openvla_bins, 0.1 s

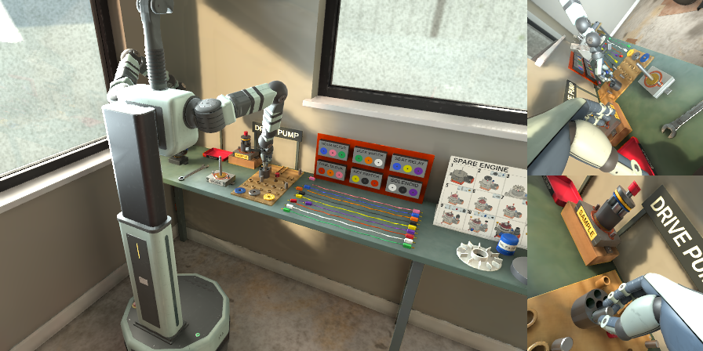R 7 -53 1804, -2 88 48, 14 -47 87, 10, tips 13 27 104, 20 49 106, 5 50 106, -8 34 52. L -362 -277 1890, -2 89 46, -92 -19 34, 81, tips 13 10 103, 18 -89 104, 3 -89 105, -11 -90 102. Base. Camera 1638, 2 -89 -46

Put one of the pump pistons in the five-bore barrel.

128 131 130 128 128 128 0 128 128 128 128 128 128 128 128 128 128 128 128 128 128 128 128 128 128 255 128 128 128 128 128 128 128 128 128 128 128 128 128 128 128
